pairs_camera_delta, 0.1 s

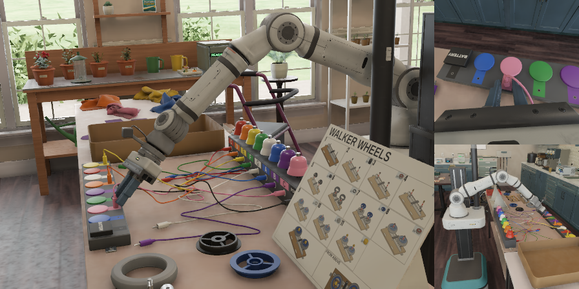R -243 135 1302, -57 81 -16, -52 -20 83, 20. Base. Camera 1302, -4 -97 -26

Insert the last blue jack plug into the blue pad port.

position x=+12 y=-19 z=+4 rotation rx=-1.5 ry=+1.7 rz=-0.3 | base forward=+0 left=+0 turn_left=+0.0
